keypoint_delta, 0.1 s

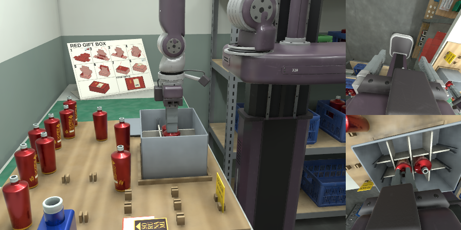R -4 323 833, 0 100 0, -11 0 99, 15. L 438 206 615, 0 100 0, -99 0 -11, 94. Base. Camera 1277, 0 33 94, 100 0 0

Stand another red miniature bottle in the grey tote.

R500504500499500515502500486 L500500500 B500500500
